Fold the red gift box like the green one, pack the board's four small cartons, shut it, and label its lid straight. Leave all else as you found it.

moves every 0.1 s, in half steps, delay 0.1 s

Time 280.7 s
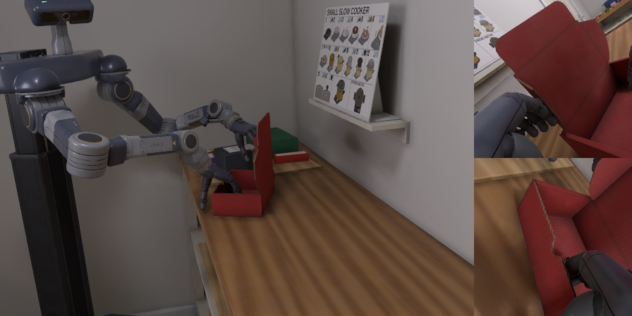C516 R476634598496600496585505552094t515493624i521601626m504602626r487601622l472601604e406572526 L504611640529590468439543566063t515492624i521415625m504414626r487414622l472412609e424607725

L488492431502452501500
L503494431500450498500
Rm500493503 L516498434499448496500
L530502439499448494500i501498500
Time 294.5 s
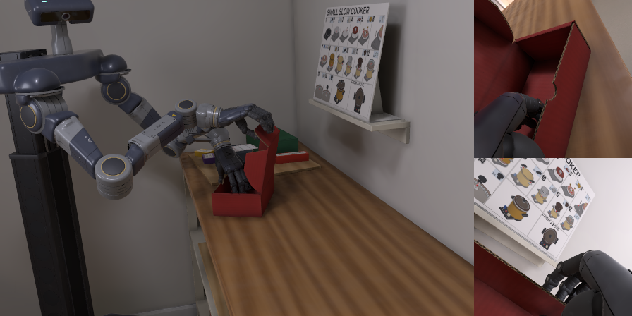C516 R514580593568572486570430486029t516524624i526568625m504568624r488567621l472570609e414592546 L484634625499600505449495586093t515507624i521399626m504399625r487398622l472399604e432611704

R468448510504500516500t500474500i498527500m500523502r500524501l500524496
R455458501502492514500t500477499i497524500m500527501r499528500l500520493
R438478485500480516500t500485498m500522499l500513494 Lm500519503
R419502465501468518500l500507496
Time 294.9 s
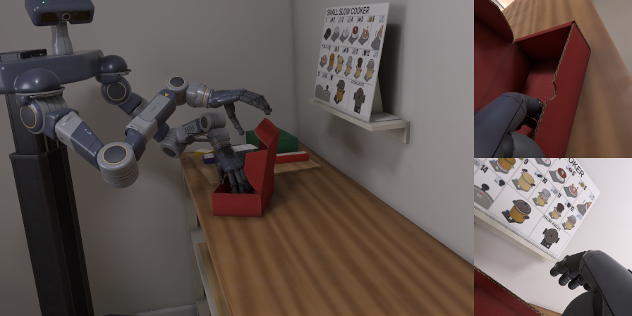C516 R504571593559580490580441488093t515492624i523601625m504599627r488600623l472600604e418584545 L484634625499600505449495586093t515507624i521399626m504399625r487398622l472399604e432612704

R401520453499456521500i499503499r500504499e408522422
R394528449499450521500t500499500m500501500e387522420
R394530449500450523500e384522435
R425520465500464516500e418516463
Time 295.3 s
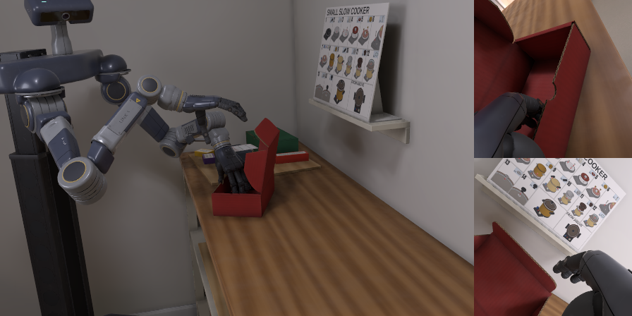C516 R482575584546588507587453516096t515488623i521605624m504607625r487607622l472604602e400588529 L484634625499600505449495586093t515507624i521399626m504399625r487398622l472399604e432612704

R470508487 Lm501519502
hold
hold
hold
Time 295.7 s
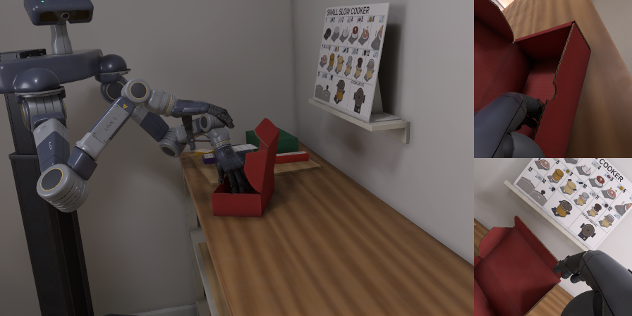C516 R475577581541591512587458526096t515488623i521605624m504606625r487607622l472604602e389590524 L484634625499600505449495586093t515507624i521399626m504399625r487398622l472399604e432611704

hold
R496526468495482505500 L496510501t500498500m500508501r500501500l500501500
R492554436493464512500 L500482494513498511500t500494502i500503501m500504501
R490564420493460512500 L499446496t500492502i500504501m500501500
